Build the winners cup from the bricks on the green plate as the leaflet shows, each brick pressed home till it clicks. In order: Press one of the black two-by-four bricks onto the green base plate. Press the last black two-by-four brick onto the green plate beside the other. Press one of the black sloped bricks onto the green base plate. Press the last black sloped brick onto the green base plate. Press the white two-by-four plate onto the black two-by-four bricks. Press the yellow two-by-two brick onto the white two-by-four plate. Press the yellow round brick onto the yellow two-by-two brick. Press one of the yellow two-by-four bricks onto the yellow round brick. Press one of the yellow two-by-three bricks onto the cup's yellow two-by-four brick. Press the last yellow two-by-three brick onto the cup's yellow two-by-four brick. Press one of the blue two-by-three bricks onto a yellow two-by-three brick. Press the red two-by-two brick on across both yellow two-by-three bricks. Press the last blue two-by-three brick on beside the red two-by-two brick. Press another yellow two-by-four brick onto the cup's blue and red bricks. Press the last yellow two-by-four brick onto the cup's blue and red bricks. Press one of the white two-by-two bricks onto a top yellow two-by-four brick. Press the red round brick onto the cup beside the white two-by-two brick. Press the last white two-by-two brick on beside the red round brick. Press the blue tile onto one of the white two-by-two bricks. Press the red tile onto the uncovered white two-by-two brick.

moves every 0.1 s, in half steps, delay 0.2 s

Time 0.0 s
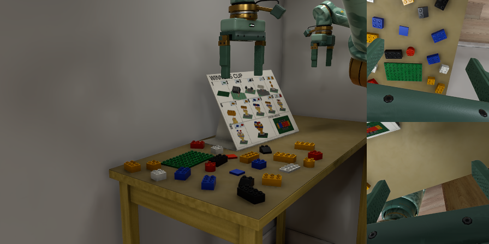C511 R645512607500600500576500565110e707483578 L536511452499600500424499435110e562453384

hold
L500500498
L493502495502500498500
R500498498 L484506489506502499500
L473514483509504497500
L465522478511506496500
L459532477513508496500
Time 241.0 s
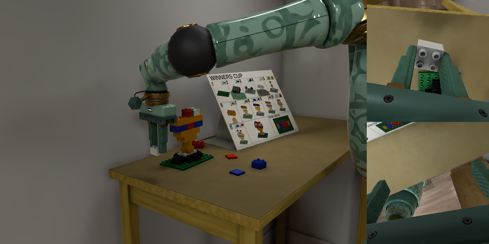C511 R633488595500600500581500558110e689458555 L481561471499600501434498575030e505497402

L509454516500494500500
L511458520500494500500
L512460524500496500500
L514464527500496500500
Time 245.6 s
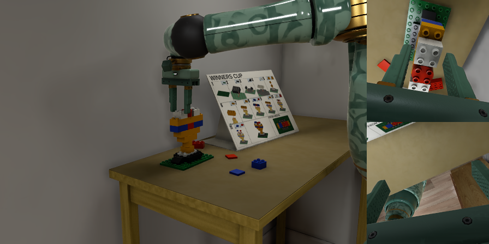C511 R633488595500600500581500558110e689457555 L496540502497600500421498562043e506488430

L529486483
L537496476498504500500
L543506473
L552514469500504498500
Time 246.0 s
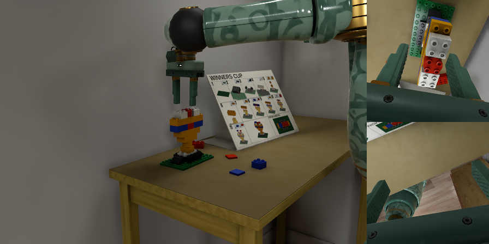C511 R633488595500600500581500558110e689458555 L501534499497600501422497563051e505486427

L559520464500504498500
L561526462500506500500
L561530462500506498500
L555532467498504498500
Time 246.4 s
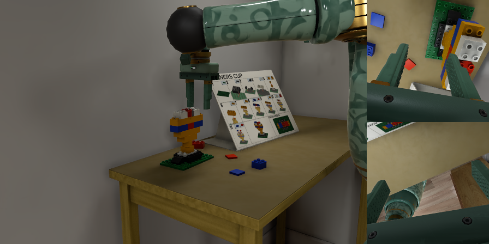C511 R633488595500600500581500558110e689458555 L512537492497600501424498565051e504486421

L543530473498504498500
L539530476
L536530478500504500500
L532532479500504500500
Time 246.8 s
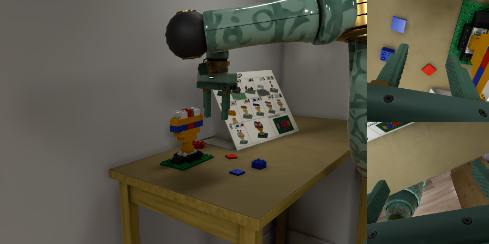C511 R633488595500600500581500558110e689458555 L523544486498600500427498568051e503489416

L530534481
L527538482500502500500
L525542486500504498500
L520544487500504498500
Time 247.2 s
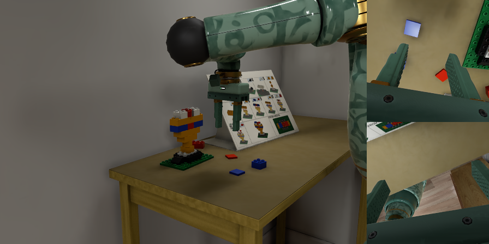C511 R633488595500600500581500558110e689457555 L530551481498600500428498570051e504493415

L516544489500504500500
L514546490500504500500
L511548494500504500500
L507544497
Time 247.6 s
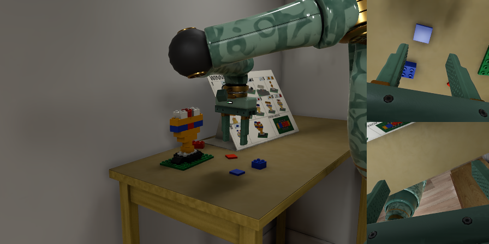C511 R633488595500600500581500558110e689458555 L535561479498600500430498572051e505498414

L504538499500502500500
L502528498
L500516498
L500506498
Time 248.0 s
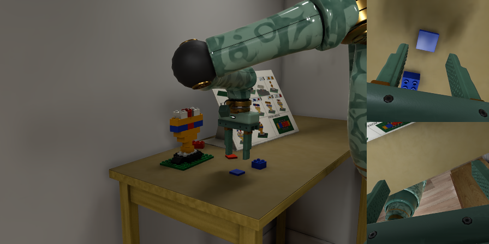C511 R633488595500600500581500558110e689458555 L537571478498600500432499573051e506503414

hold
hold
L500512500
L500526500
